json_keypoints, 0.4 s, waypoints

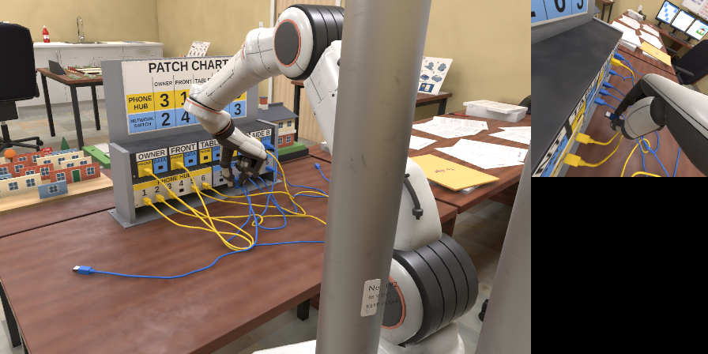R 759 79 81, 21 8 -97, 33 -94 -1, 0, tips 21 52 176, 23 82 178, 9 65 88, -15 62 79, -32 60 71. Base. Camera -305 305 508, 90 -26 -36, -27 -96 2
{"arm": {"points": [734.3, 69.4, 198.4, 756.1, 88.4, 81.5, 762.8, 69.2, 81.4], "thumb": [21.4, 51.5, 176.3], "index": [22.5, 81.8, 177.7], "middle": [9.5, 64.6, 87.9], "ring": [-14.5, 61.6, 78.8], "little": [-31.6, 59.5, 71.5]}, "base": [0.0, 0.0, 0.000]}

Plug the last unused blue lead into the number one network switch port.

{"arm": {"points": [757.2, 81.0, 193.9, 781.6, 100.3, 77.6, 787.5, 81.3, 77.3], "thumb": [24.6, 74.0, 168.4], "index": [26.6, 60.0, 168.9], "middle": [9.4, 64.6, 88.2], "ring": [-14.7, 61.8, 78.6], "little": [-30.9, 59.4, 71.6]}, "base": [-0.1, 0.0, 0.000]}
